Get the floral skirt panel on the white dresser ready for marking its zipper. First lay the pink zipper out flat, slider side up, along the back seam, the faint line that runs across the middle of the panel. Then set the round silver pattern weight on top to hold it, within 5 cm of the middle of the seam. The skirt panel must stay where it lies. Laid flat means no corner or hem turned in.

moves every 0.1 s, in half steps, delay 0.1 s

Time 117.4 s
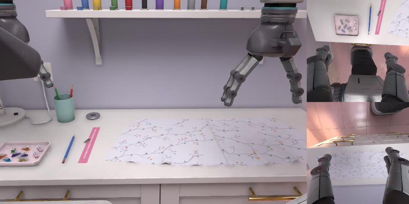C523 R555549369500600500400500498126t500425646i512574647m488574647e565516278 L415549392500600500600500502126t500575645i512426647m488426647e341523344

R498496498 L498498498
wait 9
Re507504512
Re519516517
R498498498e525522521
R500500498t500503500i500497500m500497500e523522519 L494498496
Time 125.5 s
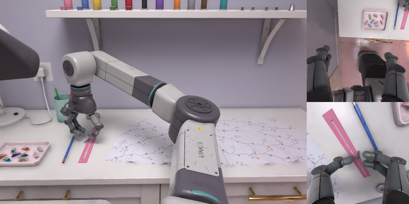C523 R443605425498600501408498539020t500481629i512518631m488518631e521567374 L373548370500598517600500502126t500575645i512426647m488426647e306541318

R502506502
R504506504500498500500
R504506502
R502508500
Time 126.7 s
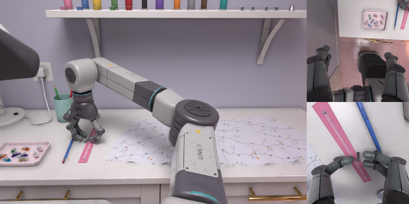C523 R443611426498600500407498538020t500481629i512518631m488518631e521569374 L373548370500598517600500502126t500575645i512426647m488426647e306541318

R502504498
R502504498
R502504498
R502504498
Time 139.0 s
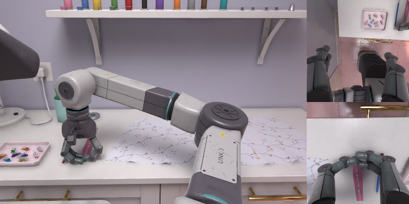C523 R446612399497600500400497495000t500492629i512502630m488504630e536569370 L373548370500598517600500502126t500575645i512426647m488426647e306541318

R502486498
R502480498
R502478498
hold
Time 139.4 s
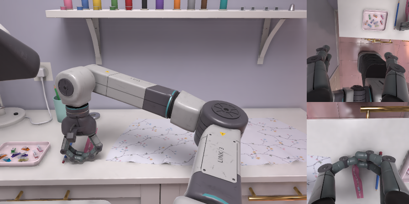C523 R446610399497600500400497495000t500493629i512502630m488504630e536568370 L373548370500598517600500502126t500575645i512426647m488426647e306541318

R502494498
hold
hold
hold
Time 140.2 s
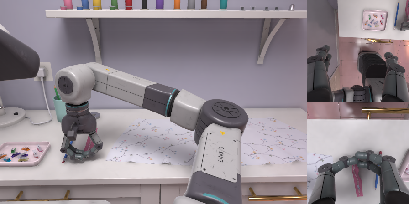C523 R447609399499600500400499492000t500493629i512502630m488504630e535568370 L373548370500598517600500502126t500575645i512426647m488426647e306541318

R522496499503476484500
R528496501503468480500e492468498
R534498502503462478500e498460494
R540496506503456484500
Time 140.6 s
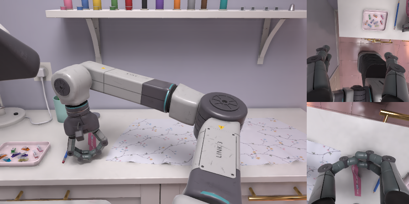C523 R451609400510599503404510475000t500493629i512502630m488504630e535563370 L373548370500598517600500502126t500575645i512426647m488426647e306541318

R546498510502452490500
R549498516500450496500
R549498520498448498500
R551498525500448500500
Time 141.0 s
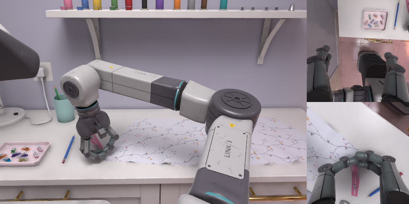C523 R462609403516598510423518439000t500493629i512502630m488504630e540560367 L373548370500598517600500502126t500575645i512426647m488426647e306541318

R549498526500448500500
R545496528500452500500
R539496526500460500500
R531498522500468500500m500498499
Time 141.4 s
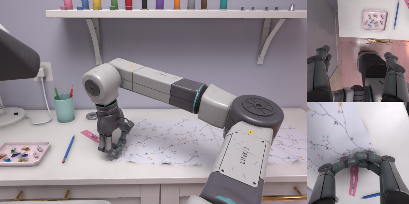C523 R471609409512598514447518417000t500493628i512501630m488504630e550562363 L373548370500598517600500502126t500575645i512426647m488426647e306541318

R521498515502478500500
R514496509502488500500
R506496502500494500500
hold
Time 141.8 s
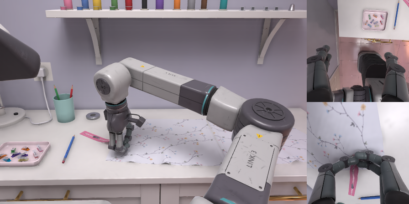C523 R476609413509598516463518409000t500493628i512501630m488504630e554563360 L373548370500598517600500502126t500575645i512426647m488426647e306541318

hold
hold
hold
hold
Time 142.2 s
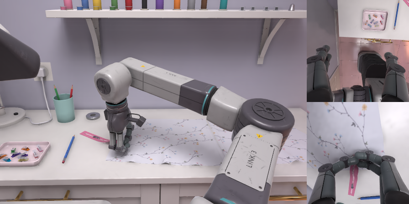C523 R476609413509598516463518409000t500493628i512501630m488504630e554563360 L373548370500598517600500502126t500575645i512426647m488426647e306541318

R508498506500494500500
R513498515500486500500
R521498525498478500500
R526496533498474500500
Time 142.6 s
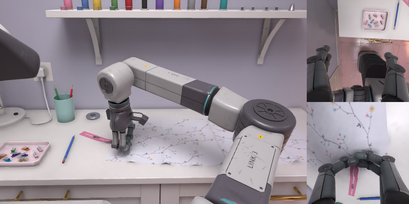C523 R478609416508598516470518406000t500493628i512501630m488504630e554564360 L373548370500598517600500502126t500575645i512426647m488426647e306541318

R532496540498468500500e506502496
R536498544498460500500e506504496
R541498552498456502500e504510498
R549496559498452502500
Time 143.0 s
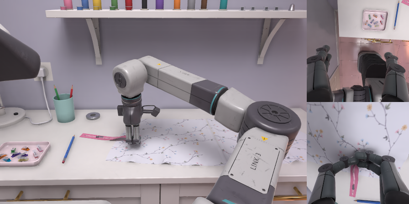C523 R484609424504599515492516402000t500493628i512501630m488504630e556564359 L373548370500598517600500502126t500575645i512426647m488426647e306541318

R559496567498450502500
R563498569498454500500
R567496569498462500500
R571494568500468500500
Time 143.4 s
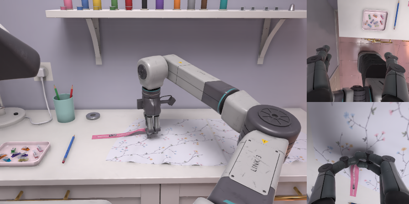C523 R496609438498599513527513405000t500493628i512501630m488504630e557566359 L373548370500598517600500502126t500575645i512426647m488426647e306541318

R577494564504476498500
R577492556510484497500
R582490550514494497500
R586490546514500499500
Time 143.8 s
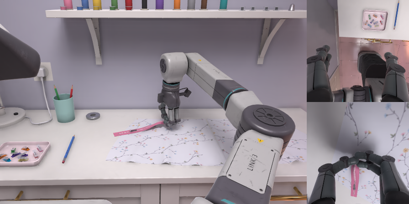C523 R514608454496599516545516412000t500493628i512501630m488504630e555567360 L373548370500598517600500502126t500575645i512426647m488426647e306541318

R590490541512504499500
R592492535510508497500
R595492525510514497500
R597492519508518496500
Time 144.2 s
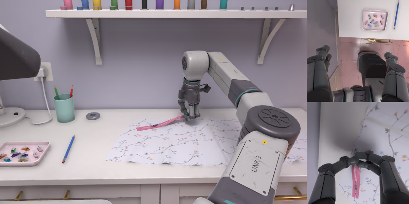C523 R534607463498597523541522412000t500493628i512501630m488504630e556567359 L373548370500598517600500502126t500575645i512426647m488426647e306541318

R600490511506520498500
R596492503504522498500
R599494491504526500500
R593496481504530502500
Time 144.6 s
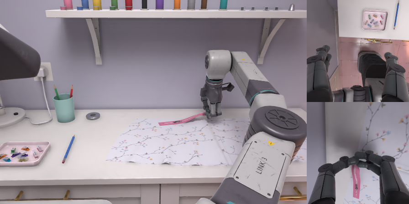C523 R556606466503596527527525407000t500493628i512501630m488504630e559566357 L373548370500598517600500502126t500575645i512426647m488426647e306541318

R586498466500538504500
R574498454494544506500
R555500445488546507500
R535502442486546509500
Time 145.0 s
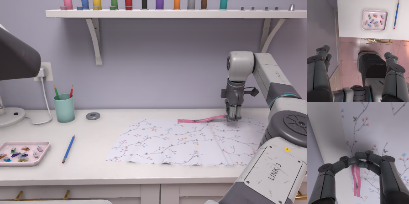C523 R573606459507597524502524403000t500493628i512501630m488504630e565566352 L373548370500598517600500502126t500575645i512426647m488426647e306541318

R519502441483546511500
R509502442483546511500
R497502448485542511500e506498494
R490504451488538509500
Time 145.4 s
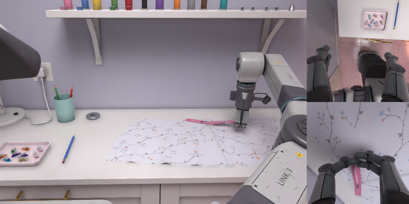C523 R578607445505599509462510408000t500493628i512501630m488504630e569567347 L373548370500598517600500502126t500575645i512426647m488426647e306541318

R486500459490534507500
R486500467490528505500
R487498475494520506500
R491498482496514504500
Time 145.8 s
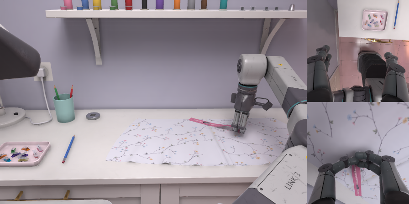C523 R575608437501600501441502419000t500493628i512501630m488504630e572567344 L373548370500598517600500502126t500575645i512426647m488426647e306541318

R495498490498508502500
hold
hold
R498496496500500500500
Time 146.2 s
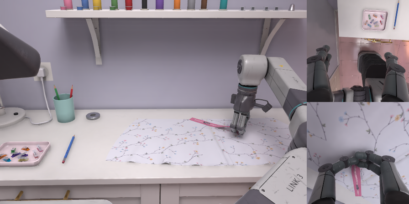C523 R574609436499600500437500422000t500493628i512501630m488504630e573567342 L373548370500598517600500502126t500575645i512426647m488426647e306541318

R498496496
hold
hold
hold
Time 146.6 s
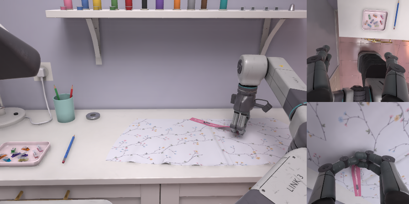C523 R574609436499600500437500422000t500493628i512501630m488504630e574567342 L373548370500598517600500502126t500575645i512426647m488426647e306541318

R498496498
R496496498
hold
hold
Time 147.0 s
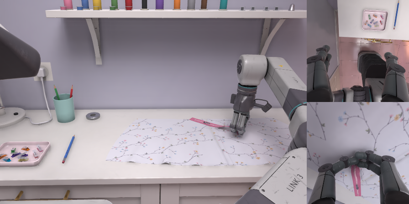C523 R574609436499600500437500422000t500493628i512501630m488504630e573567342 L373548370500598517600500502126t500575645i512426647m488426647e306541318

hold
R494496492498508500500
R491496486498516500500
R487496479500522502500
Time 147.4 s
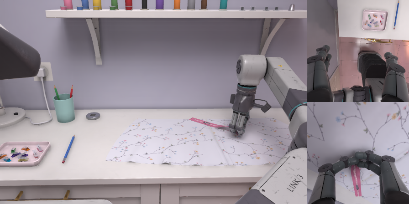C523 R573609435499600499435499424000t500493628i512501630m488504630e574567342 L373548370500598517600500502126t500575645i512426647m488426647e306541318

R483498473500530502500
R476498467498536502500
R470496462498540502500
R464496462498542500500
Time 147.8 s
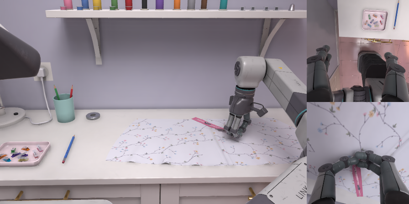C523 R569609429498600499418498442000t500493628i512501630m488504630e577569338 L373548370500598517600500502126t500575645i512426647m488426647e306541318

R460496464500542500500
R458498468500542502500
R455498474500542502500
R457496480500540500500
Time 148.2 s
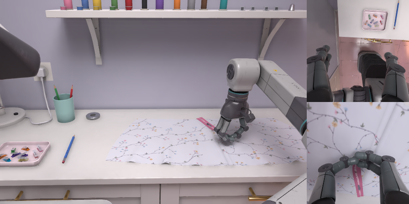C523 R560609422498600500404498471000t500493628i512501630m488504630e581570332 L373548370500598517600500502126t500575645i512426647m488426647e306541318

R459496482500536500500
R467502482498528502500e500496500
R477506483498520502500
R489506485500510500500
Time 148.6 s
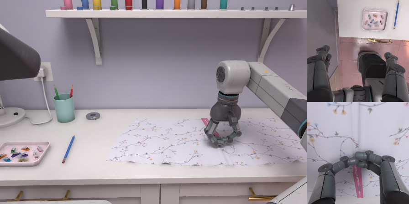C523 R552610418498600500400498496000t500493628i512501630m488504630e582570330 L373548370500599517600500502126t500575645i512426647m488426647e306541318

R497506490
R500504492
hold
hold
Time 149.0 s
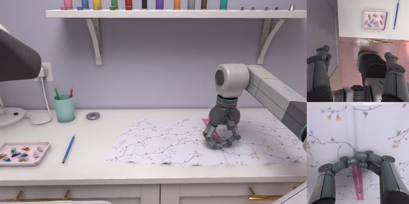C523 R552611417498600500400498498000t500493628i512501630m488504630e583571329 L373548370500598517600500502126t500575645i512426647m488426647e306541318

hold
hold
Rt500499500i500502500m500501500
Rt500495501i500508501m500507501
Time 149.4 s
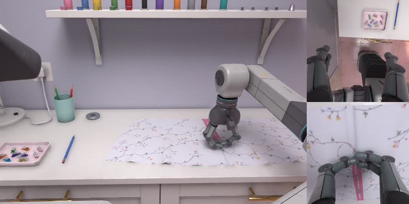C523 R552611417498600500400498498000t500493628i512501630m488504630e583571329 L373548370500598517600500502126t500575645i512426647m488426647e306541318

Rt500491502i500512501m500510501
Ri500511501m500510501
Rt500495500m500506500
R498496498
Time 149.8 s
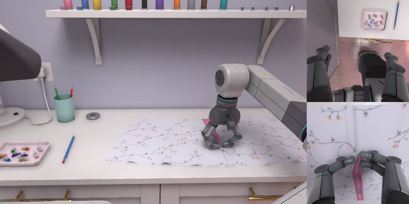C523 R552611417498600500400498498010t500486630i512512631m488513631e583571329 L373548370500598517600500502126t500575645i512426647m488426647e306541318

hold
hold
R500490498
R500484498
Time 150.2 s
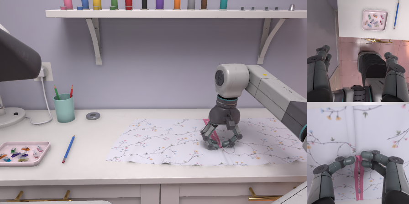C523 R552611417498600500400498498012t500485629i512514631m488514631e583571329 L373548370500598517600500502126t500575645i512426647m488426647e306541318

R504482500
R510484504
R520492509500500496500
R523500511500500492500
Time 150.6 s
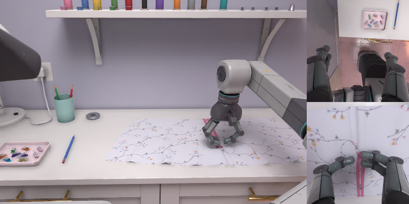C523 R553608418498600500400498498013t500485629i512514631m488514631e582570329 L373548370500598517600500502126t500575645i512426647m488426647e306541318

R514508507500500492500
R504512500
R500512498
R500510498
